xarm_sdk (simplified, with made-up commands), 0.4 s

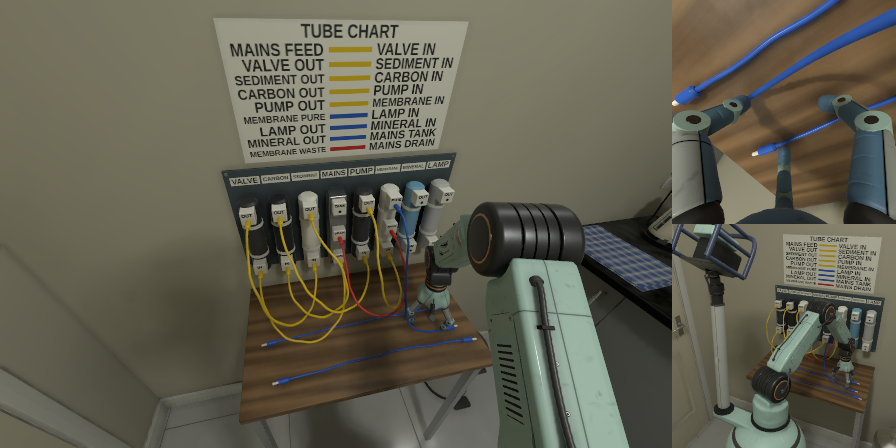R 494 -167 825, -4 -6 -100, 85 52 -7, 85, tips 0 -50 147, 44 26 146, -43 25 147. Base. Head -8 36. Camera 59 198 1547, 80 -11 -59, -14 -99 0
arm.set_servo_cartesian([493.7, -167.0, 825.2, -176.0, 1.9, 121.2])
arm.set_gripper_position(508)
arm.move_thumb(0.0, -50.3, 146.6)
arm.move_index(43.8, 25.6, 146.5)
arm.move_middle(-43.4, 25.4, 146.6)
base.move(0.0, 0.0, 0.0)
head.move(-8.1, 36.0)

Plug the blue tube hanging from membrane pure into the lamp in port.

arm.set_servo_cartesian([497.0, -165.1, 825.5, -176.1, 1.9, 121.2])
arm.set_gripper_position(506)
arm.move_index(44.2, 25.9, 147.0)
arm.move_middle(-43.7, 24.6, 146.7)
head.move(-8.0, 36.0)
